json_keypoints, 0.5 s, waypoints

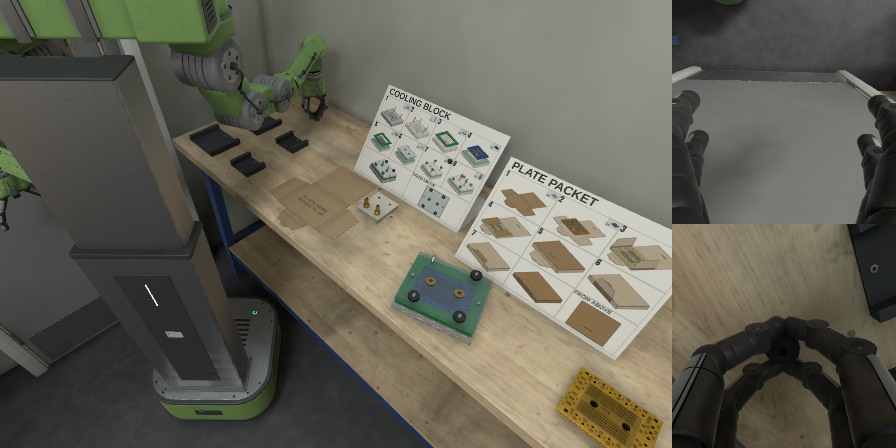R 606 -385 64, 0 0 -100, -34 94 0, 0, tips 19 -5 146, 18 6 146, -18 4 145, -18 -7 145. L 134 489 -9, 0 0 -100, -70 71 0, 126, tips 18 74 147, 18 -74 147, -18 -74 147, -18 74 147. Base. Camera -739 -474 832, 70 0 -71, 1 -100 0
{"right": {"points": [605.5, -384.8, 183.7, 609.2, -394.3, 63.7, 602.3, -375.5, 63.6], "thumb": [19.1, -5.4, 146.2], "index": [18.4, 6.2, 146.1], "middle": [-18.4, 4.4, 145.5], "ring": [-18.4, -7.5, 145.3]}, "left": {"points": [134.6, 488.9, 111.1, 82.7, 540.5, -8.9, 185.6, 436.7, -9.0], "thumb": [18.4, 74.0, 146.6], "index": [18.4, -74.1, 146.5], "middle": [-18.4, -74.1, 146.5], "ring": [-18.4, 74.1, 146.5]}, "base": [0.0, 0.0, 0.000]}

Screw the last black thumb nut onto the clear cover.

{"right": {"points": [542.9, -385.4, 207.2, 551.3, -390.8, 87.1, 534.1, -380.0, 87.2], "thumb": [18.3, 2.8, 141.5], "index": [18.4, -7.8, 139.0], "middle": [-18.4, -7.8, 139.2], "ring": [-18.4, 5.5, 139.3]}, "left": {"points": [133.7, 488.8, 111.1, 82.0, 540.5, -8.8, 184.9, 436.8, -8.9]}, "base": [-0.1, -0.1, 0.000]}
